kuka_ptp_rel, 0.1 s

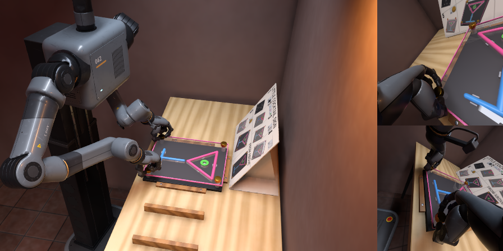R joints 12 62 -76 132 12 -37 21, 287 -59 38, -1 1 -100, 41 91 0, 11, tips 17 27 108, 26 66 109, 6 44 75, -13 40 67. L joints -37 15 -51 120 -51 -96 109, 241 157 38, 0 -1 -100, -37 -93 1, 10, tips 17 -28 108, 26 -66 110, 6 -44 75, -13 -40 67. Torso joints 814. Base. Camera 798 -937 1006, -29 75 -59, 93 37 1

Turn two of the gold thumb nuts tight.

R: PTP_REL {A1 -7.12, A2 -3.48, A3 4.18, A4 -0.40, A5 -8.30, A6 -4.21, A7 7.59}
R: GRIP(8.5)
R: SET_thumb({thumb_x 1.0, thumb_y 3.3, thumb_z -1.9})
R: SET_index({index_x 0.0, index_y -4.1, index_z -2.5})
R: SET_middle({middle_x 0.0, middle_y 0.0, middle_z -1.1})
L: PTP_REL {A1 0.33, A2 4.78, A3 -1.05, A4 1.76, A5 0.96, A6 4.04, A7 -4.30}
L: GRIP(9.9)
L: SET_thumb({thumb_x -0.3, thumb_y -1.7, thumb_z -0.4})
